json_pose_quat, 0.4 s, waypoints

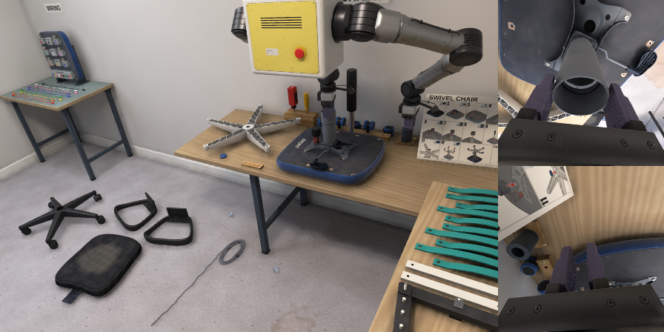R 396 -330 817, -1 0 -100, -100 -2 1, 18. L 265 -2 899, 0 1 -100, -97 -25 0, 66. Base. Camera -1225 -672 1640, 67 53 -52, 55 -82 -14
{"right": {"position": [0.396, -0.330, 0.817], "rotation": [0.003, 0.713, -0.701, -0.001], "gripper": 0.018}, "left": {"position": [0.265, -0.002, 0.899], "rotation": [0.005, -0.791, 0.612, 0.005], "gripper": 0.066}, "base": [0.000, 0.000, 0.000]}

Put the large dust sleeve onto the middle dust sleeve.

{"left": {"position": [0.264, -0.003, 0.891], "rotation": [0.005, -0.791, 0.612, 0.009], "gripper": 0.063}}
